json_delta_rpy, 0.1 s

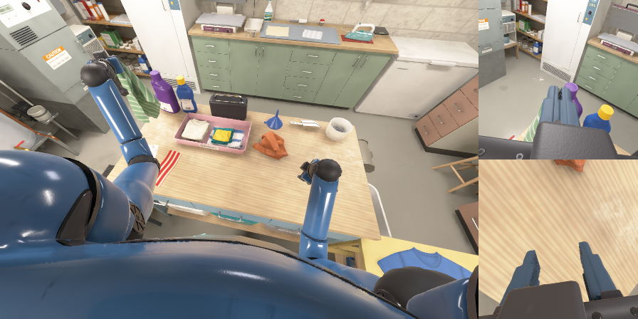R 487 -208 201, 44 0 -90, 79 -47 38, 51. L 665 669 510, 84 50 -22, 51 -86 0, 3. Base. Camera 98 15 851, 52 11 -85, 21 -98 0

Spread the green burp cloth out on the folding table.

{"right": {"position": {"x": -0.3, "y": 2.4, "z": -0.3}, "rotation": {"roll": 0.9, "pitch": -0.1, "yaw": -0.4}}, "left": {"position": {"x": -1.6, "y": -7.2, "z": 0.1}, "grip": 0.00}}
